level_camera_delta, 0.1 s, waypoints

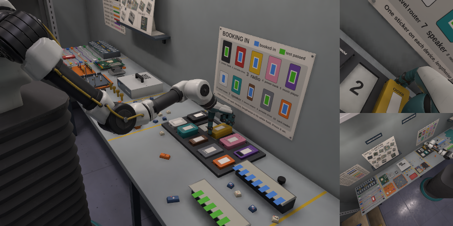R 208 596 944, 11 99 -9, 86 -5 50, 83, tips 15 -2 125, 24 96 127, 6 95 126, -10 43 56, -22 42 51. Base. Camera 634, 0 49 87, 100 -1 0

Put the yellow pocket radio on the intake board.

R502504499503501508485t501531501i500488502m500480498r500500500l500500500 B500500500
